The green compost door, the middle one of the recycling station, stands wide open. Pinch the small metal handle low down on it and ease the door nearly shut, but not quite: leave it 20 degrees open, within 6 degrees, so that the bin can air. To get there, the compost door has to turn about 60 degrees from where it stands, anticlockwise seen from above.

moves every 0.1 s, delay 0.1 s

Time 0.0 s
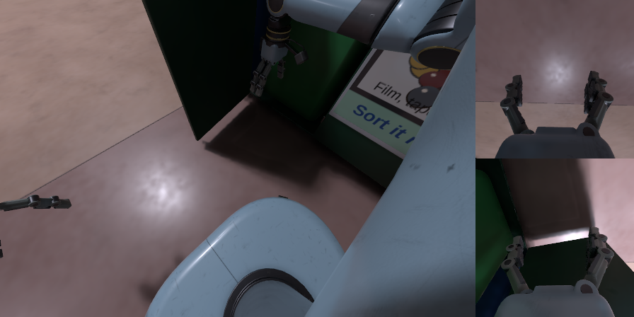C561 R527587374500600500427500432104e583522318 L392587260500600500426500433104e446545202

hold
R500503499 L501503500
R501509499e501507501 L501509499e500508500
R501513499e502510503 L501513499e500514500
R500510500e503509504 L500510500e499514500
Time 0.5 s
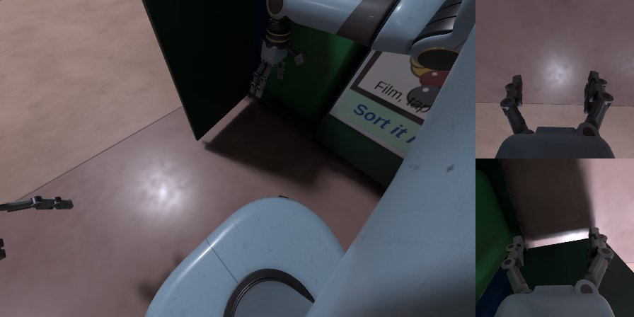C562 R527595373500600500428500431104e583529318 L394595257500600500427500431104e448552200

R499501502 L498501502
hold
R500499500
hold
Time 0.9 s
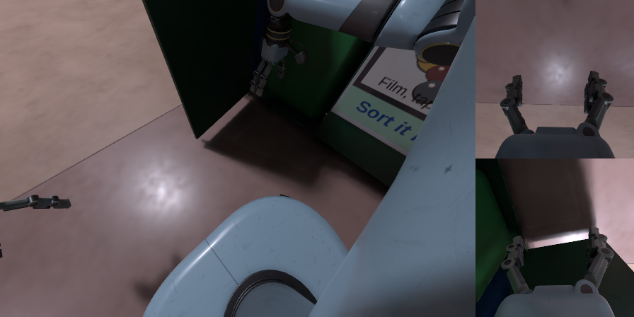C561 R531593373500600500427500432104e588527318 L396592260500600500426500433104e450551202

hold
R497501497500500500460
R492502493500499500460
R485504487500499500460
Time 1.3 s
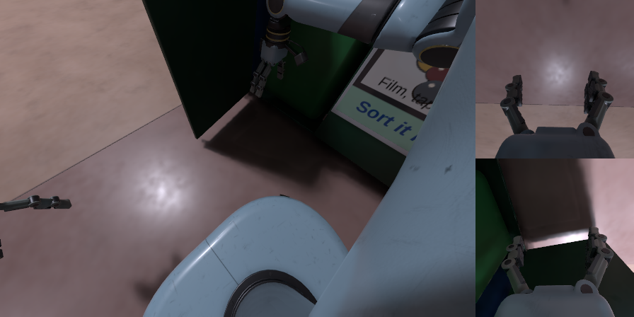C561 R530593372500600500427500432100e588528318 L397593259500600500426500433104e450551202

R478506482501498499460
R471508476501498499460
R465509473500497499471
R460511473500497499500
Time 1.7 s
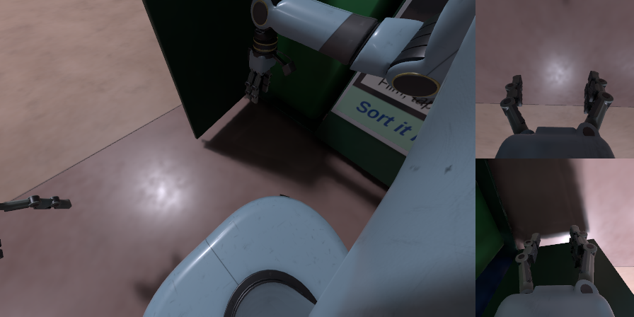C561 R522596366501600501428501430054e580536311 L397593259500600500426500433104e450551202

R456511473500497500500
R455511474500497500500
R454510476500496499500
R452510479500496499500
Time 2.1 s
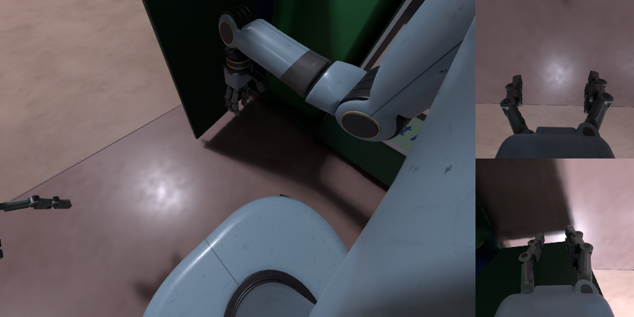C561 R503601354501600501432501427040e561547299 L397593259500600500426500433104e450551202

R451511481500497499500
R451510483500497499500
R450509485501496499500
R450509489501496499500
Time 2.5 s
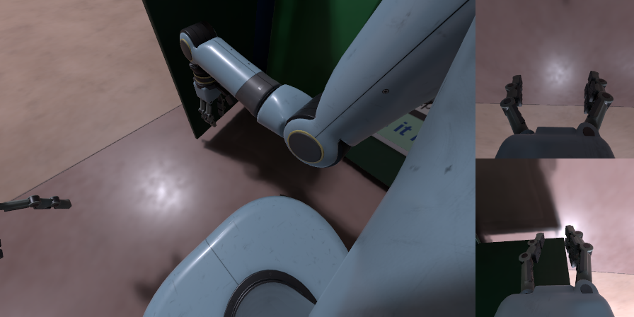C561 R482605346503600500435503424040e537551289 L397593259500600500426500433104e450551202

R449509492502496499500
R449508496503495499500
R449507500504495498500
R450506508505495497500
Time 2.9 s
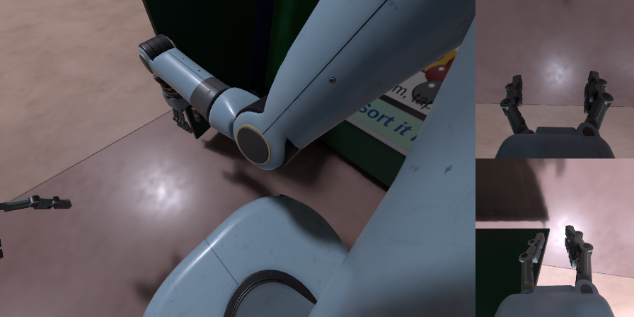C561 R461609344506600504441506420040e517547286 L397593259500600500426500433104e450551202

R453504516508494496500
R463498527511494495500
R475494535514494494500
R490490538515494495500
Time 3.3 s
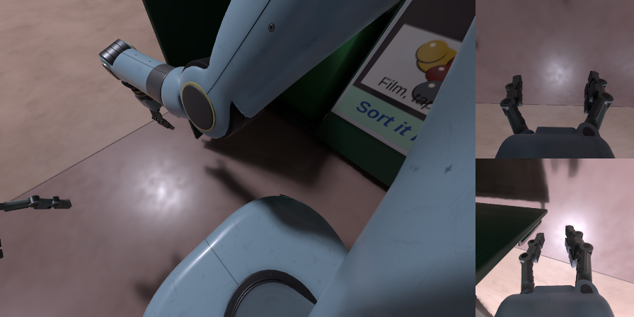C561 R444610352513598516448521417040e500539293 L397593259500600500426500433104e450551202

R501488535514495495500
R509487530512497496500
R510488524510498497500
R509491516508498498500
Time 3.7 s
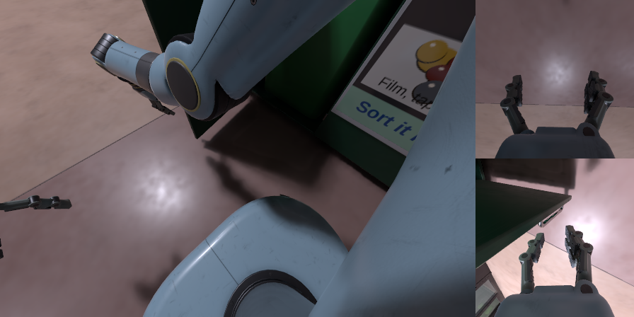C561 R444605365518592535456539419040e495535298 L397593259500600500426500433104e450551202

R505494510505499498500
R503497505
R501498502501500500500
hold
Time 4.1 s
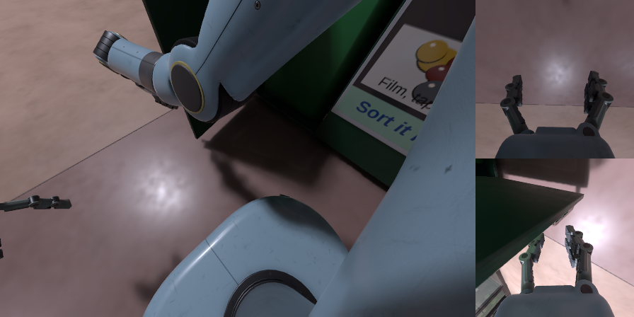C561 R446603369519589540458545421040e496535298 L397593259500600500426500433104e450551202

hold
hold
R502509504
R504519508
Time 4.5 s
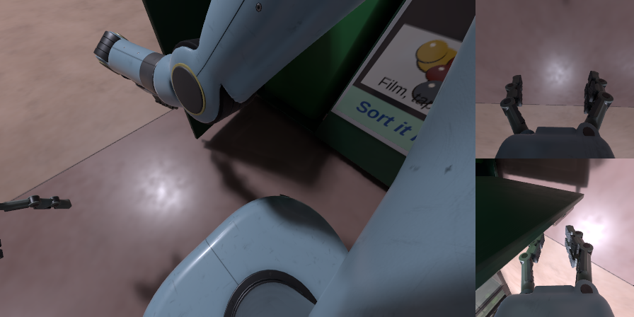C561 R446603369519589541458545421040e497536298 L397593259500600500426500433104e450551202

R506526511
R505526512
R504521509
R503514507
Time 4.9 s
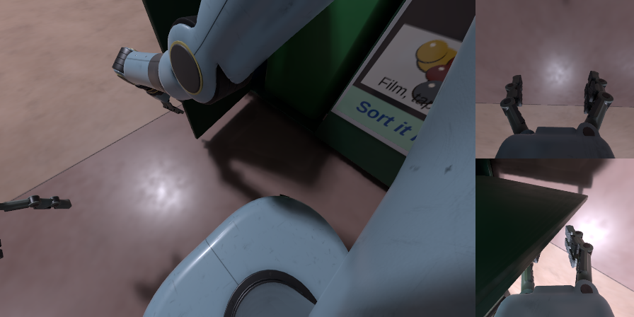C561 R448614373519589541458545421040e496533304 L397593259500600500426500433104e450551202

R501506503
R500502501
hold
hold
R500499500500500500460
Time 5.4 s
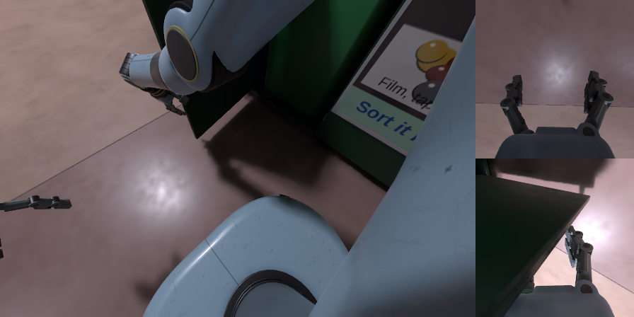C561 R448617374519589541458545421040e495531308 L397593259500600500426500433104e450551202

hold
hold
hold
hold
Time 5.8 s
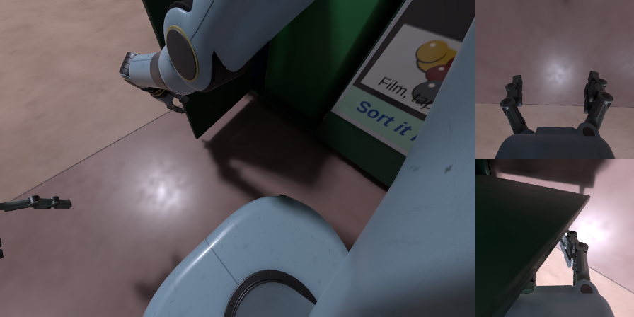C561 R448617374519589541458545421017e495531308 L397593259500600500426500433104e450551202

hold
hold
hold
R503500497501499500500
R507500493501497500500
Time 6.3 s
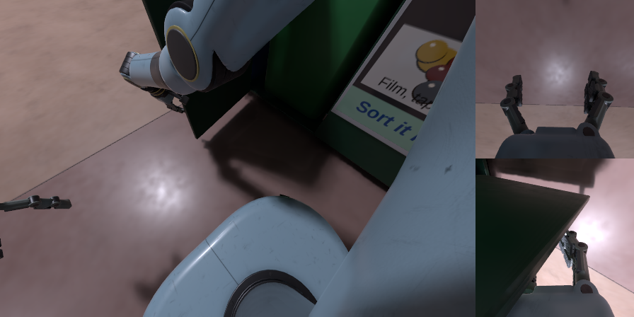C561 R448617374519590540458544421016e495531308 L397593259500600500426500433104e450551202

R514500487501495500500
R520500482501493500500
R528500477501491499500
R532501475501489500500
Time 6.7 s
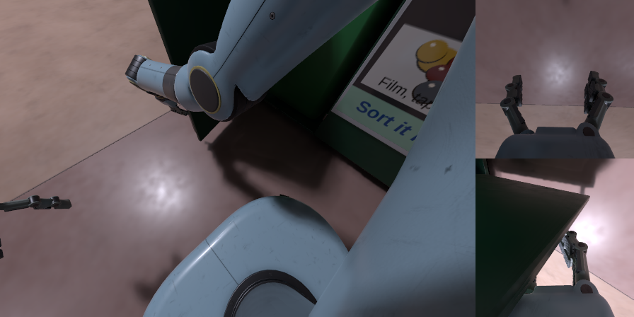C561 R454617370515590541463544418016e503539299 L397593259500600500426500433104e450551202

R537500473501488500500
R540501473501488500500
R542501475501488500500
R543501476501488500500
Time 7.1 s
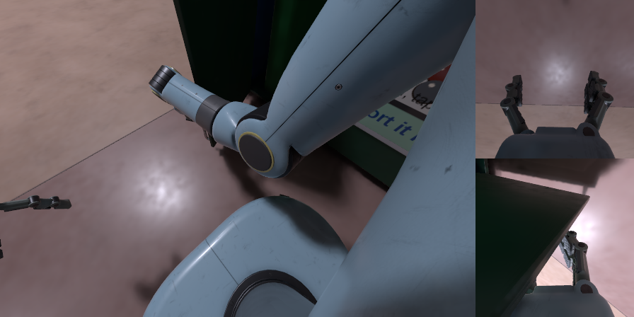C561 R464609361508590543479544413016e516541283 L392585261500600500426500432104e446544203

R545501478501488500500
R546501480501488500500
R546501482501488500500
R547501484501488500500
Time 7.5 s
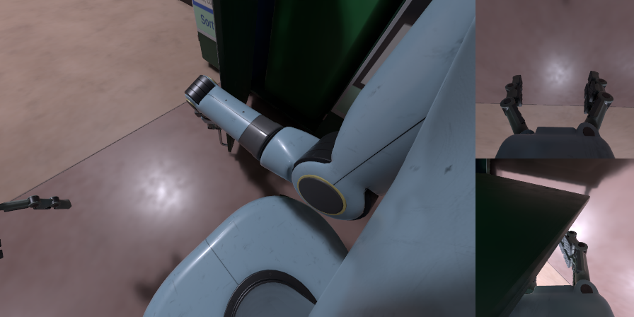C561 R487616352500590544495544410016e540551269 L397593259500600500426500433104e450551201

R549501486501488500500
R550501488500488500500
R550501490500488500500
R550501492500488500500
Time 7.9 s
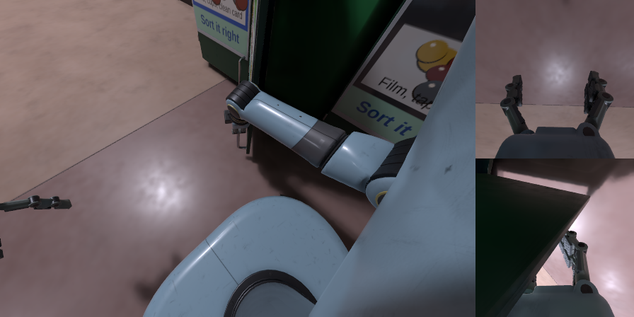C561 R506616347491589544512545411016e564547266 L397593259500600500426500433104e450551202

R551501494500487500500
R551501496500487500500
R550501499500488499500
R547501500500489499500
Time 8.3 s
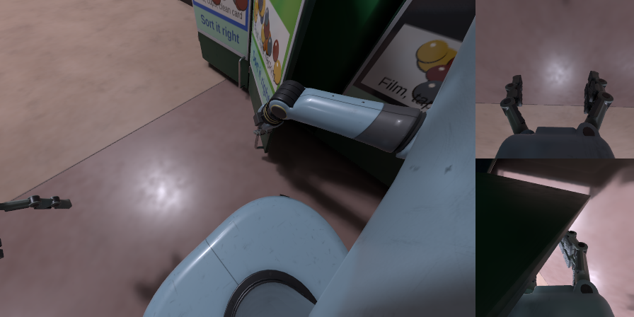C561 R526616346482589541529545415016e590536273 L397593259500600500426500433104e450551202

R543501502500490499500
R539501502500491499500
R534501502501492499500
R528501502500494499500
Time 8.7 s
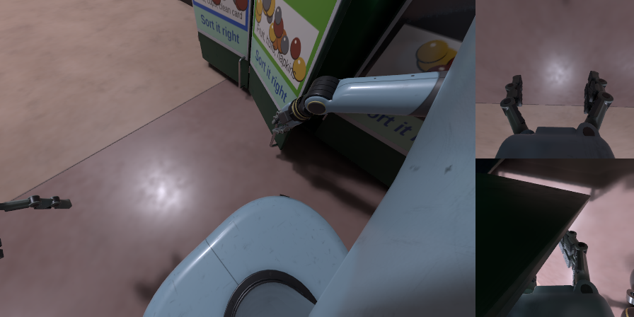C561 R542616348476589538542545421016e607522284 L397593259500600500426500433104e450551202

R520501500500496499500
R514501498500498499500
R509501497
hold
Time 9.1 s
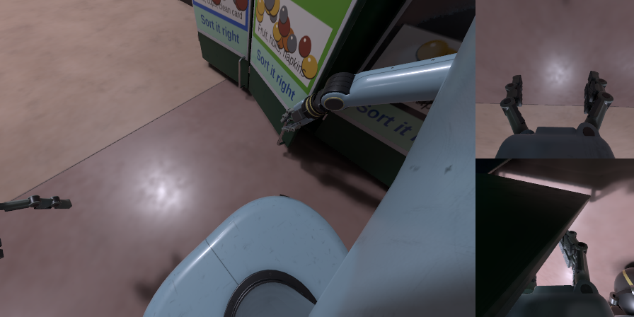C561 R549617350473589536547545424016e612515289 L397593259500600500426500433104e450551202

hold
hold
R500500500500500500500
hold
hold
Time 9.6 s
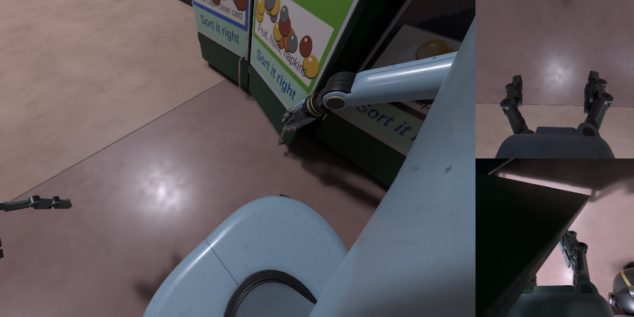C561 R550617350474590536548545424016e612515290 L397593259500600500426500433104e450551202

hold
R500500500500500500500
hold
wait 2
R500500500501500500524
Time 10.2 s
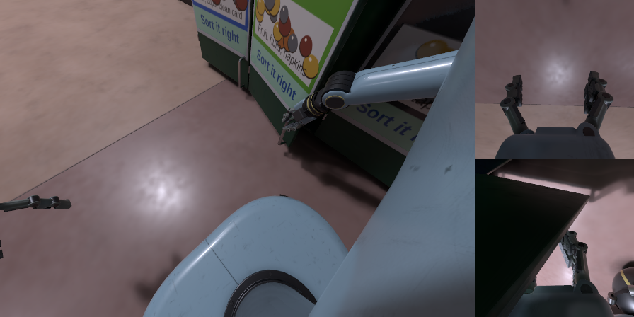C561 R550616350474590536548544424016e612515290 L396593259500600500426500433104e450551202

hold
hold
hold
R500499500
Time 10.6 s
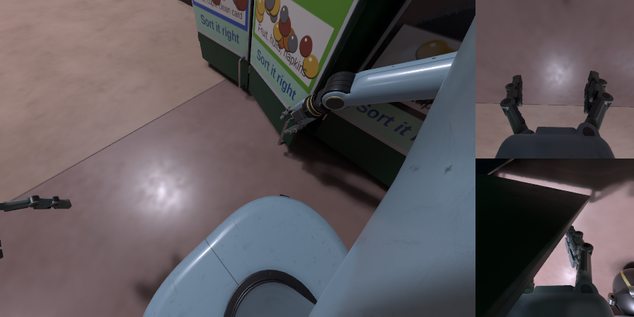C561 R550617350474590536548545424040e612515290 L397593259500600500426500433104e450551202

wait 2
R501499499500500500540
R504493493500500500540
R507485485500500500540
R507478475500500500540
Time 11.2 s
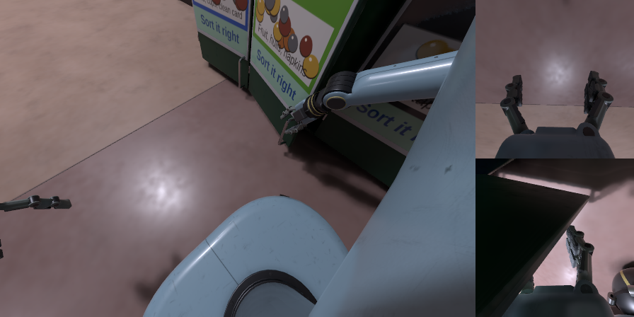C561 R550616350474589536548545424044e613513290 L397593259500600500426500433104e450551202

R504475467500500500540
R500478461500500500530
R497484459
R497491465
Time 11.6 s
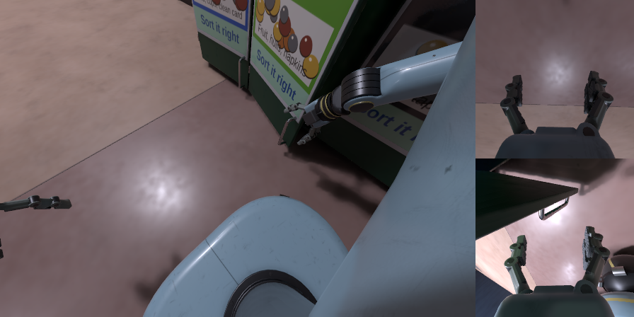C561 R552606337474589536548545424102e620501290 L397593259500600500426500433104e450551202

R497495475
R498498487
hold
hold
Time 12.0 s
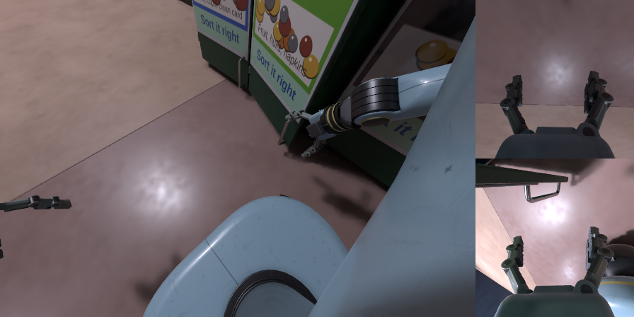C561 R551603326474589537548545424104e621500281 L397593259500600500426500433104e450551202

hold
hold
hold
hold
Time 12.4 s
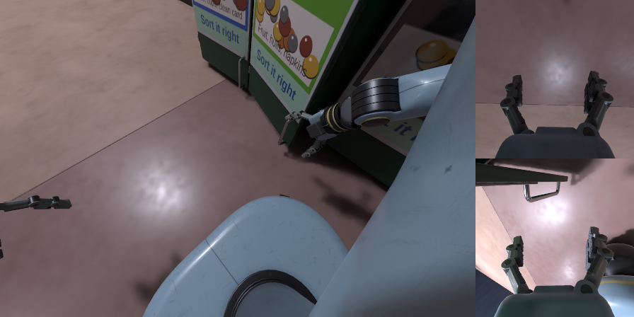C561 R551603326474589536548545424104e621500281 L397593259500600500426500433104e450551202

hold
hold
hold
hold
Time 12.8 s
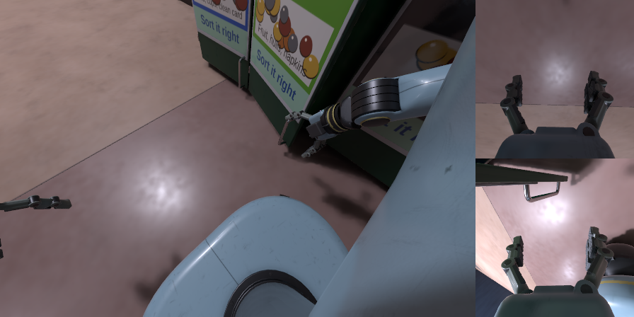C561 R551603326474589536548545424104e621500281 L397593259500600500426500433104e450551202

done
